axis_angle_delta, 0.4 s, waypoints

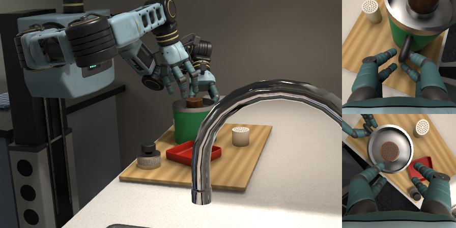R 392 -45 179, 18 16 -97, 73 -69 2, 58, tips 19 -37 131, 19 38 131, -19 37 131, -19 -37 131. L 412 112 75, 23 -60 -77, -94 -35 0, 8, tips 18 12 131, 19 -12 131, -19 -12 131, -19 12 131. Camera 790 -1295 473, -32 91 -27, 95 32 -4

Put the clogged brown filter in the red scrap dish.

right position: 1.0 4.3 -1.3; rotation: 0.28 -0.14 -0.95 11.6; gripper: 5.9; index: 0.0 0.1 0.0; middle: 0.0 0.0 0.0; ring: 0.0 0.0 0.0
left position: 0.0 0.0 0.0; rotation: -0.98 0.03 -0.21 0.1; gripper: 0.7; thumb: 0.0 0.0 0.0; index: 0.0 0.0 0.0; middle: 0.0 -0.1 0.0; ring: 0.0 -0.1 0.0
